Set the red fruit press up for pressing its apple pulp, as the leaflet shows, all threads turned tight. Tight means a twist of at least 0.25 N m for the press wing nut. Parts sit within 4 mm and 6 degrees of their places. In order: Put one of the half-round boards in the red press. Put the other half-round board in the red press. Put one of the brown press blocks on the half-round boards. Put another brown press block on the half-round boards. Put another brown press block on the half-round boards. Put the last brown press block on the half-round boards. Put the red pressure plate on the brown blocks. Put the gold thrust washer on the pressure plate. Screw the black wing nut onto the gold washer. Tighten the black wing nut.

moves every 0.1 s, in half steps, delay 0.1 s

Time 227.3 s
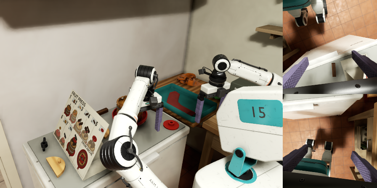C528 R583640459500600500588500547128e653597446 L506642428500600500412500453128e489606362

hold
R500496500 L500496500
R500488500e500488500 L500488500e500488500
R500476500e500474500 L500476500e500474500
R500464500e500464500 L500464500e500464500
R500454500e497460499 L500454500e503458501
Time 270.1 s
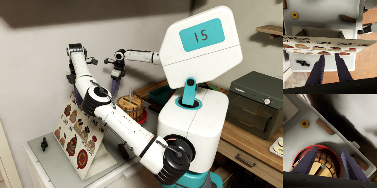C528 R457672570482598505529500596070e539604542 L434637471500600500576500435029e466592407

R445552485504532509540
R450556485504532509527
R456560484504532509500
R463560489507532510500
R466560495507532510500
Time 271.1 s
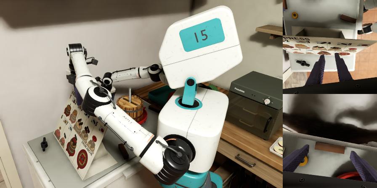C528 R438700566478594525573499568122e524616533 L434637471500600500576500435029e466592407

hold
hold
R494520505501500502500
R490538512
R490544512
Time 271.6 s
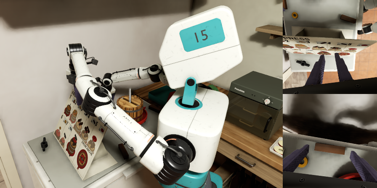C528 R438701566477594525573500569122e524618533 L434637471500600500576500435029e466592407

R492538511
R494522505
hold
hold
R500500500500500500468
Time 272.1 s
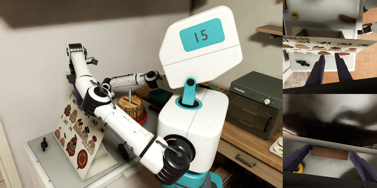C528 R436709568476594525573500569122e521625529 L434637471500600500576500435029e466592407

hold
hold
hold
hold
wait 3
R505474497
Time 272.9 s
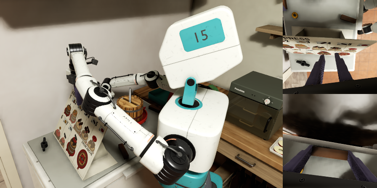C528 R436709568476594525573500569099e521625529 L434637471500600500576500435029e466592407

R512444492502498499500
R524418490500496500500
R536408491500496500500
R544402494500496500500e559426533
R549404495499496498500e563432527
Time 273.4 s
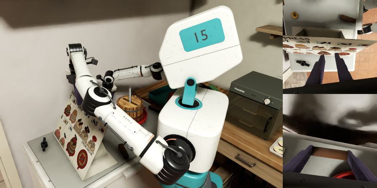C528 R441693567475594525571500570099e529612537 L434637471500600500576499435029e466592407

R556406496497494499500e564442526
R562410494e574448523
R574424487499496498500
R584442480499494498500e590482528
R593464476499494498500e600500530
